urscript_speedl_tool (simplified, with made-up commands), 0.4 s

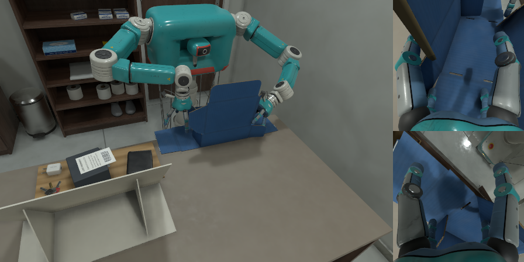R -26 661 834, 0 100 0, 94 0 34, 126, tips 0 -73 123, 73 0 123, 0 76 122, -73 0 123. L 268 653 840, -73 50 -46, -68 -61 41, 126, tips 0 73 123, 73 0 123, 0 -73 122, -73 0 123. Base. Camera 1531, 4 65 76, 100 -6 0

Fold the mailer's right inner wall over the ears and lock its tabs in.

right: speedl(in_tool([-0.033, -0.146, -0.029, 0.00, 0.00, 0.00]), a=5)
right: rq_move(0)
right: set_thumb([0.000, 0.000, 0.000])
right: set_index([0.000, 0.000, 0.000])
right: set_middle([0.000, -0.006, 0.002])
right: set_ring([0.000, 0.000, 0.000])
left: speedl(in_tool([0.000, 0.000, 0.000, 0.00, 0.00, 0.00]), a=5)
left: rq_move(0)
left: set_thumb([0.000, 0.000, 0.000])
left: set_index([0.000, 0.000, 0.000])
left: set_middle([0.000, 0.000, 0.000])
left: set_ring([0.000, 0.000, 0.000])
set_base([0.000, 0.000, 0.000])
